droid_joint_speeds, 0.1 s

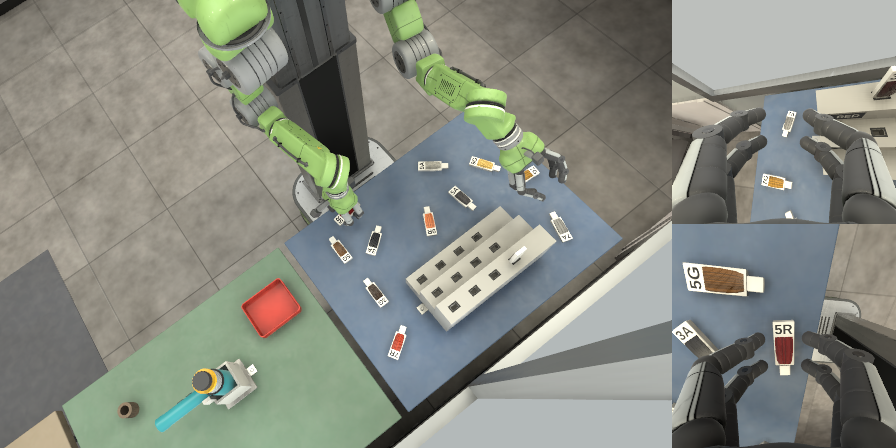R joints -7 -50 42 111 133 129 -46, 267 -176 38, 0 0 -100, -99 -11 0, 40, tips 18 -28 146, 18 28 147, -18 28 147, -18 -28 147. L joints -10 -27 61 86 131 92 -118, 582 200 220, 70 24 -67, 2 -95 -32, 41, tips 18 28 146, 18 -28 146, -18 -28 146, -18 28 146. Torso joints 749. Base. Camera 743 -358 1257, -35 11 -93, 59 80 -13

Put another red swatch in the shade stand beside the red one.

[0.05, 0.07, -0.25, 0.03, 0.24, -0.38, 0.18, 0.75, 0.000, 0.030, 0.000, 0.000, -0.020, 0.000, 0.000, -0.020, 0.000, 0.000, 0.020, 0.000, 0.00, 0.00, 0.00, 0.00, 0.00, 0.00, 0.00, 0.68, 0.000, 0.000, 0.000, 0.000, 0.000, 0.000, 0.000, 0.000, 0.000, 0.000, 0.000, 0.000, 0.000, 0.000, 0.000, 0.00]
